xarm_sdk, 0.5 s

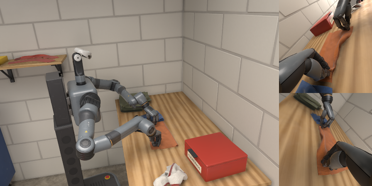R 398 -360 21, 2 2 -100, 77 64 3, 0, tips 15 48 123, 24 52 125, 6 51 125, -13 48 121. L 498 -133 24, 3 -6 -100, -52 85 -6, 0, tips 16 -39 124, 24 -52 125, 6 -51 126, -13 -48 121. Base. Camera -79 -1425 844, 33 87 -37, 92 -38 -6
right.set_servo_cartesian([398.3, -359.6, 20.5, 178.4, 0.1, 130.0])
right.set_gripper_position(0)
right.move_thumb(14.9, 47.6, 123.1)
right.move_index(23.9, 51.8, 125.3)
right.move_middle(5.6, 51.5, 125.2)
right.move_ring(-12.6, 47.9, 120.7)
left.set_servo_cartesian([497.7, -133.2, 24.2, -176.4, -0.3, -148.4])
left.set_gripper_position(0)
left.move_thumb(16.5, -38.8, 123.9)
left.move_index(23.9, -52.4, 125.0)
left.move_middle(5.6, -51.3, 126.4)
left.move_ring(-12.6, -47.8, 121.2)
base.move(0.0, 0.0, 0.0)

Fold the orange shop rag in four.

right.set_servo_cartesian([407.7, -357.8, 28.2, 177.8, 0.3, 122.3])
right.set_gripper_position(380)
right.move_thumb(16.5, 16.7, 123.5)
right.move_index(26.4, 76.3, 124.5)
right.move_middle(5.6, 76.1, 124.3)
right.move_ring(-15.3, 77.5, 121.6)
left.set_servo_cartesian([500.1, -133.9, 43.2, -176.7, -0.4, -148.3])
left.move_thumb(23.5, -80.3, 100.3)
left.move_index(21.9, -29.0, 112.4)
left.move_middle(5.6, -35.1, 117.4)
left.move_ring(-13.2, -47.7, 121.2)
